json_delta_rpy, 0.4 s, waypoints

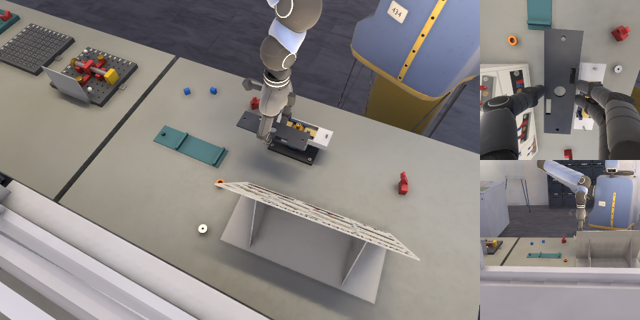R 700 -21 1005, 2 -1 -100, -92 -39 -1, 53, tips 0 -38 176, 15 37 178, -15 37 178. Base. Camera 1088 377 1746, -29 -44 -85, -77 63 -6

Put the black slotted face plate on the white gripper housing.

{"arm": {"position": {"x": -33.2, "y": 35.2, "z": -10.0}, "rotation": {"roll": 0.3, "pitch": 0.5, "yaw": 0.1}, "grip": 0.25, "thumb": {"thumb_x": 0.0, "thumb_y": 11.2, "thumb_z": -2.3}, "index": {"index_x": 0.0, "index_y": -9.4, "index_z": -1.7}, "middle": {"middle_x": 0.0, "middle_y": -9.2, "middle_z": -1.7}}, "base": {"forward": -0.3, "left": 0.1, "turn_left": 0.0}}
